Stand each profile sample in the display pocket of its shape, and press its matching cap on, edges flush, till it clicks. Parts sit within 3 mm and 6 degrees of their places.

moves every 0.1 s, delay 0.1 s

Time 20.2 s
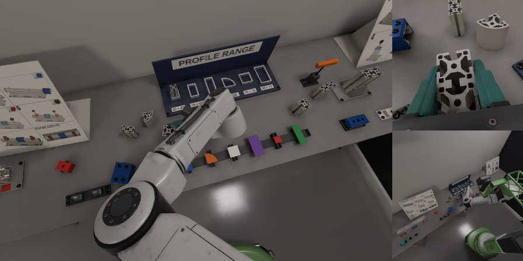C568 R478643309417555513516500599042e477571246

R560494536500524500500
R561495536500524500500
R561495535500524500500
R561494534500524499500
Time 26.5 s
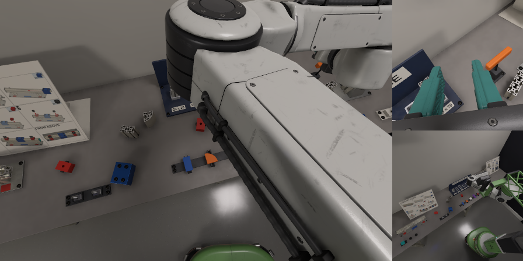C568 R595596357533555577592501460038e500534291

R537505496500535499500
R538513495500534499500
R539527496500531499500
R537542497500526499500
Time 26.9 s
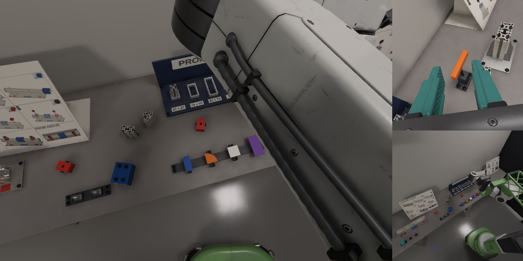C568 R612605356567554550560500420038e509523297

R531554497500517500500
R523560498500508500500
R518560499
R516555499
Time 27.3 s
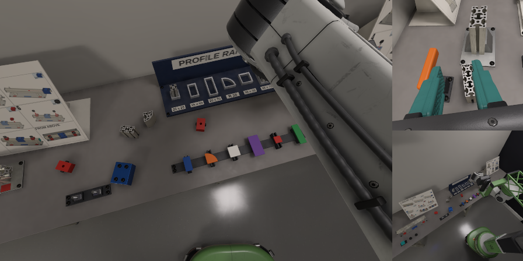C568 R622629355573554542550500413038e523539300

R512540499
R507525500
R503512501
R501506500
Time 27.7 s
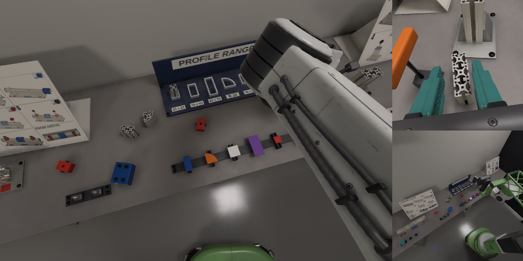C568 R625639355573554542550500414038e529550298

hold
R500500500
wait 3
R505508502
R509516505500501500500
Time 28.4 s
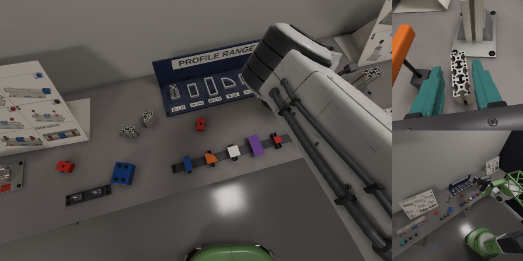C568 R625640356573554543551500414038e531551298

R511518505
R508513505500501500475
R505508502
R502503502
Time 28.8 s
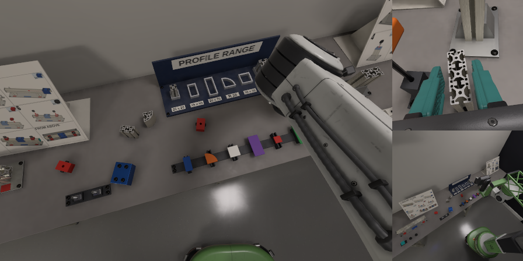C568 R629646357573554541549500413038e538555298

hold
hold
hold
hold
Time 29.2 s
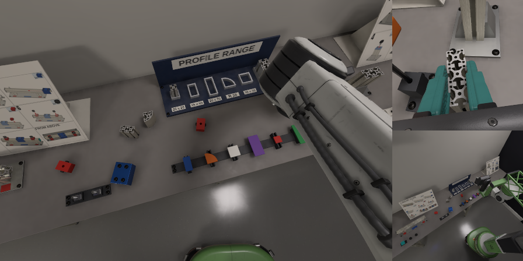C568 R629646358573554542549500413025e538556298

hold
R500492499
R500482499
R499468501
R500458500
R500446500
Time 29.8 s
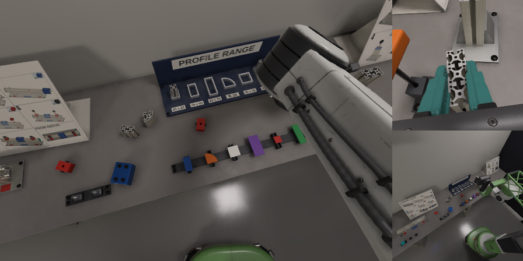C568 R629637358573554542549500413025e534546300

R500438500
R497434500499498500500
R490437499499496500500e480448500
R476450498500491500500e464471493
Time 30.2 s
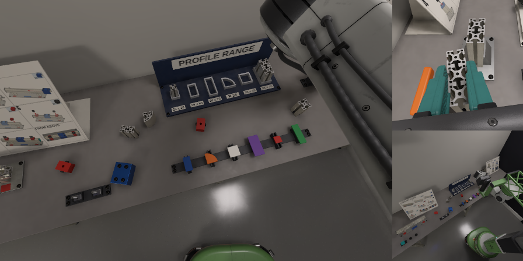C568 R627608357572554544552500415025e528523303

R461468497500485499500e449495486
R447490495500480499500
R439508494500476500500
R435518493501474500500
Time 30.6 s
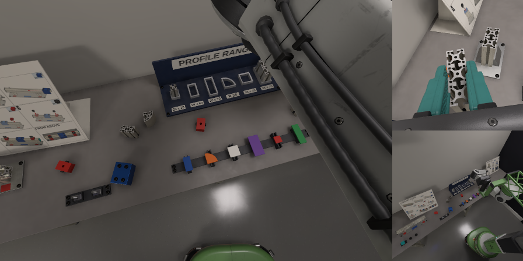C568 R610602356560555558570500428025e505528295

R435521493501474500500
R435523493501474500500
R435524492500474500500
R434525491500474500500e473539460
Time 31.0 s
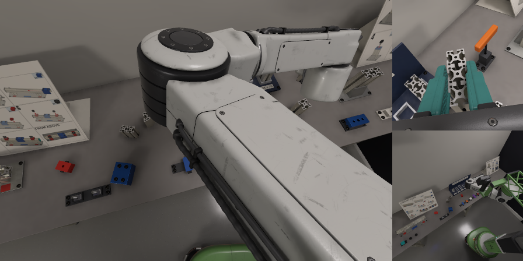C568 R583610352535554577591500459025e488547279

R433525491500474500500e478536460
R434525490500475500500e482531462
R434525490500475501500e486527465
R433525489500476501500e488524466
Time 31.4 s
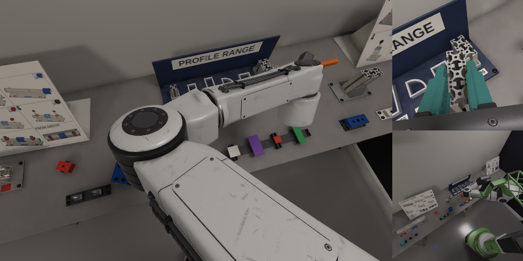C568 R555620348505554584600500494025e480560263

R434523489500478500500e489518467
R438521489500482500500e488511470
R446517490500488500500e488504474
R460512492500494501500e489499480
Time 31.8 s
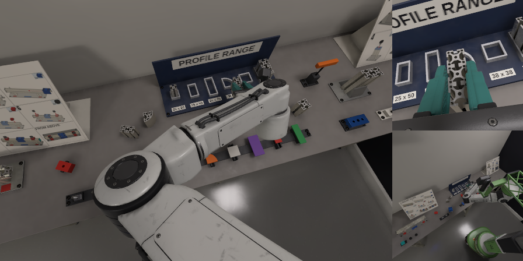C568 R526630343480554582597500524025e475565250

R474506495
R488503498500499500500
R495501499
R499500500
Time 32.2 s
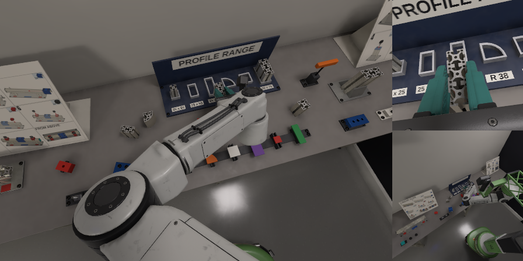C568 R518633342477554581596500527025e473565246

hold
hold
hold
R497501510
R494503522
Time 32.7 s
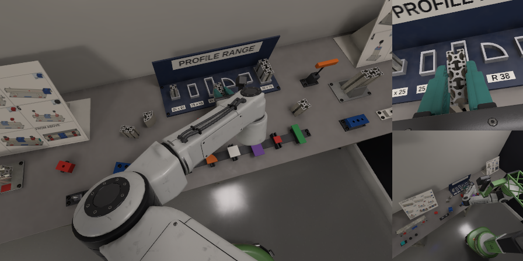C568 R518633343478554581596500527025e473564247

R491505534
R490506539
R490506538
R492507532
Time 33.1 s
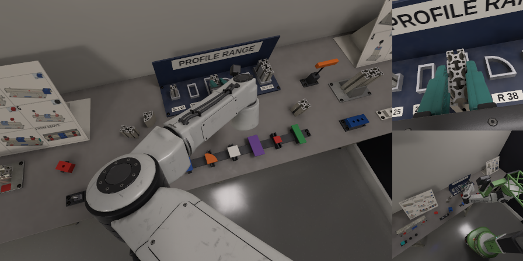C568 R514636359477554581596500527025e477563257

R495510520
R497513509
R499513502
R500511500
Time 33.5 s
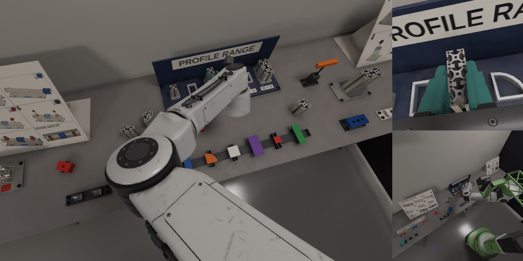C568 R512640365477554581596500527025e481565260

R500510499
R500509499
R500505500
R500501500
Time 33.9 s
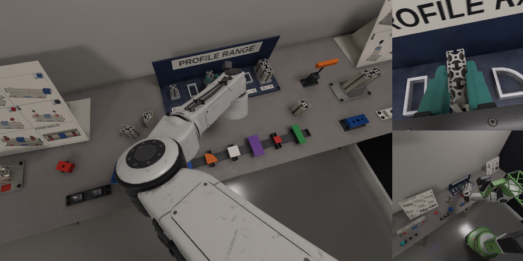C568 R512644365477554581596500527025e482567260

hold
hold
R500500500500500500513
hold
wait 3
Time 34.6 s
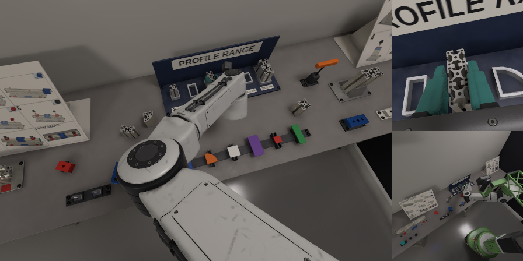C568 R512644365478554581596500527037e482567260

hold
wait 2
R501492496
R502485492
R497483488500497500500
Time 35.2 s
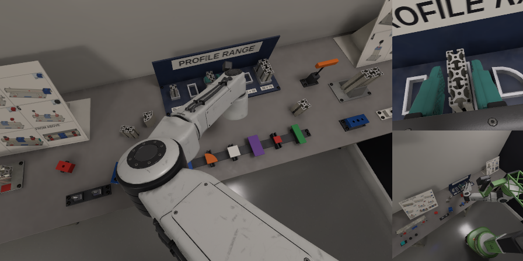C568 R512641363477554581596500527038e481565259

R491486486500494500500
R477489481500488500500
R463493474500481500500
R451497468499475500500
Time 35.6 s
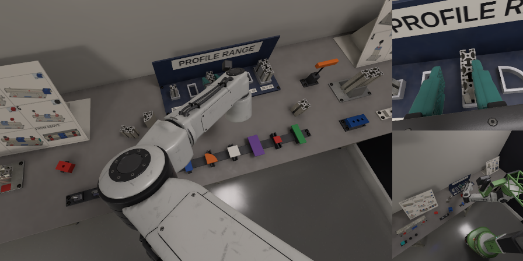C568 R506637357467554578592500539038e476565253

R444499463499471500500e494513474
R440499460500469500500
R439499459500468500500
R439499459500468501500
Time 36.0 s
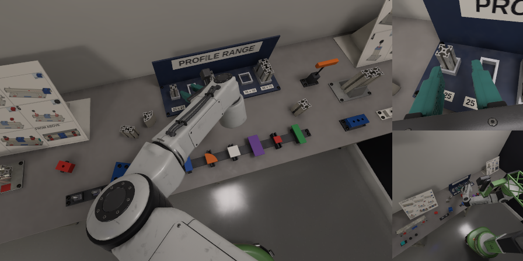C568 R479636339436555554565500576038e474570242

R440500459500469501500
R441501458500470500500
R442502459500472500500
R447503462499478500500
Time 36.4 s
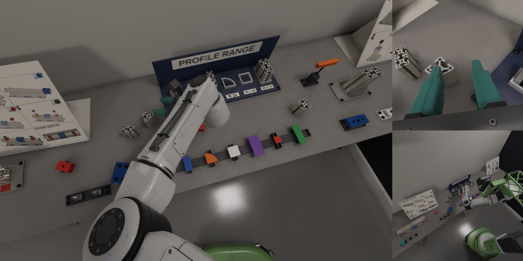C568 R458636324421555527532500595038e473572235

R454505468499485500500
R466505476500492500500
R479504486
R489502493
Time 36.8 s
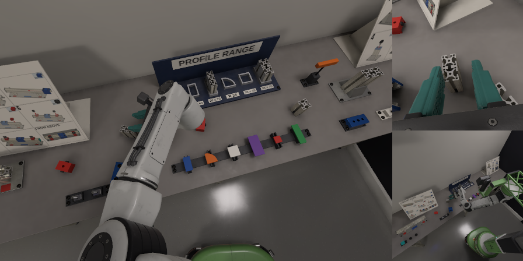C568 R440638311417555511513500599038e471572230

R495501497
hold
hold
R495508500
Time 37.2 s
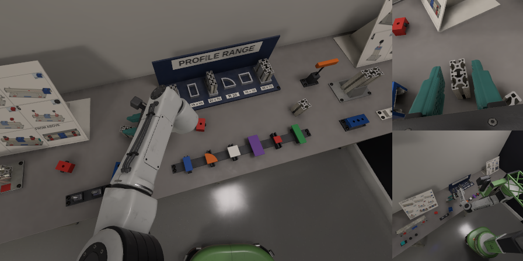C568 R438639310417555511513500599038e471572229

R490516500
R488518500
R491514501500500500475
R494508500
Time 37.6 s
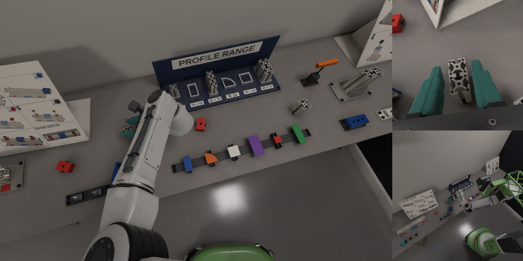C568 R434645311417555511513500599038e473574230

R498503500
hold
hold
hold
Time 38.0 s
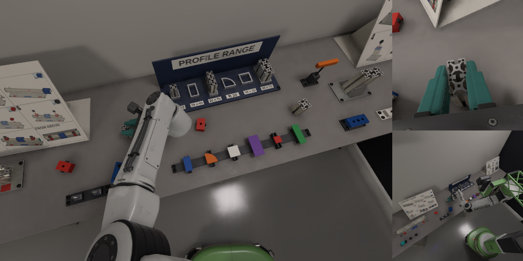C568 R433646311417555511513500599025e473574230

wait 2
R500492500
R500483500
R500471500
R502464500500501500500
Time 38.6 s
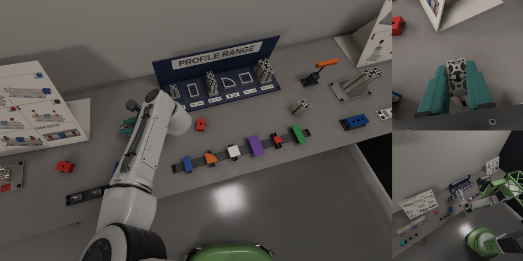C568 R434638311417555511514500599025e471571229

R512464506500508500500
R524470512500516501500
R537480517500524501500
R545488520500529500500
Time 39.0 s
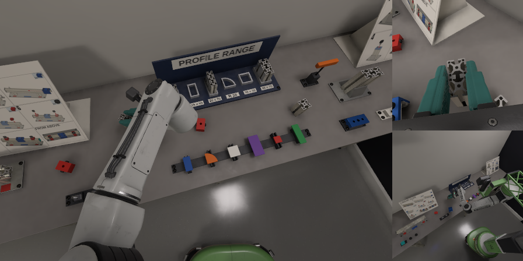C568 R443627315421554528534500594025e466564224

R550494522500532500500
R552497522500532500500
R553499521500533500500e494487496
R555500521500533499500
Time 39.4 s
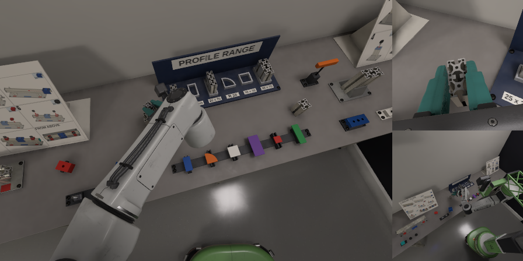C568 R467626325446554564576501565025e462558221

R558502522500532499500
R560505522500531500500
R557510520500524500500
R550514517500517500500
